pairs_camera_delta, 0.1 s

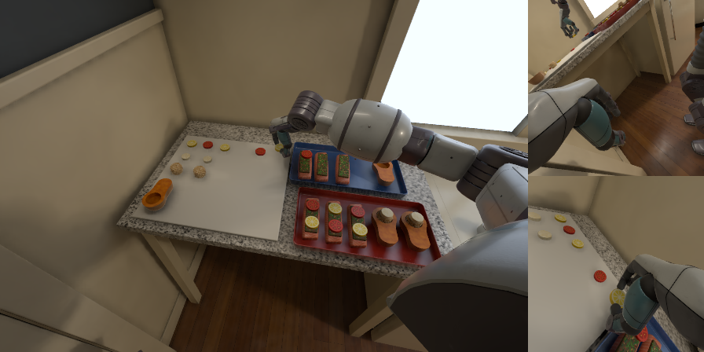R 60 -101 879, 1 68 73, -32 -69 65, 19, tips 24 30 133, 25 86 135, 8 54 86. L -319 505 561, 4 64 77, -58 64 -51, 35, tips 22 -30 153, 30 -85 155, 6 -86 154. Base. Head -25 46. Camera 1541, 0 -69 -72

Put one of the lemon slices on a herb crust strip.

R: position x=+59 y=+21 z=-18 rotation rx=-0.5 ry=-2.6 rz=-2.7 grip=-3 thumb thumb_x=+0 thumb_y=+1 thumb_z=-1 index index_x=+0 index_y=-2 index_z=-1 middle middle_x=+0 middle_y=+0 middle_z=+0 | L: position x=+0 y=+0 z=+0 rotation rx=-0.1 ry=+0.0 rz=+0.1 grip=-1 thumb thumb_x=+0 thumb_y=+0 thumb_z=+0 index index_x=+1 index_y=-1 index_z=-1 middle middle_x=+0 middle_y=+0 middle_z=+0 | base forward=+0 left=+0 turn_left=+0.0 | head pan=+0.1 tilt=+0.0
